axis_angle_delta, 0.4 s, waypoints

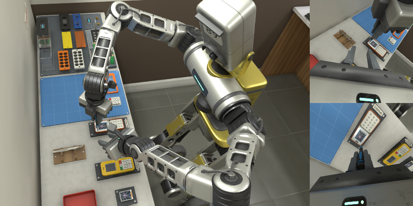R 469 -72 107, 0 0 -100, -70 72 0, 16. L 461 43 139, 37 -67 -64, -88 -48 0, 34. Base. Camera 572 534 1006, -30 -54 -78, -93 34 12

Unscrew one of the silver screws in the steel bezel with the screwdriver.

right position: -0.2 0.0 -0.1; rotation: 0.00 0.00 1.00 54.1; gripper: 0.0
left position: 0.0 0.0 0.0
base: 0.0 0.0 0.0
